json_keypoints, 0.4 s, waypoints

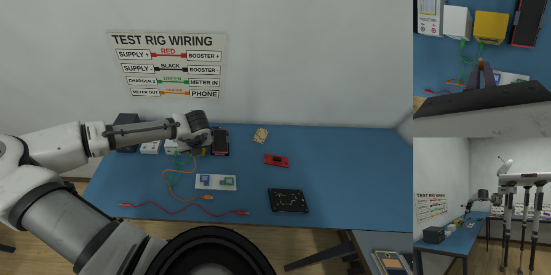R 659 79 141, 35 14 -93, 36 -93 -1, 11. Base. Camera 249 4 664, 67 3 -74, 5 -100 0
{"arm": {"points": [618.0, 62.0, 252.3, 653.9, 93.2, 141.1, 664.9, 64.5, 140.8]}, "base": [0.0, 0.0, 0.000]}

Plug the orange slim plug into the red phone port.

{"arm": {"points": [640.5, -4.0, 209.0, 684.4, 10.4, 97.8, 686.2, -9.5, 97.8]}, "base": [0.1, 0.0, 0.000]}
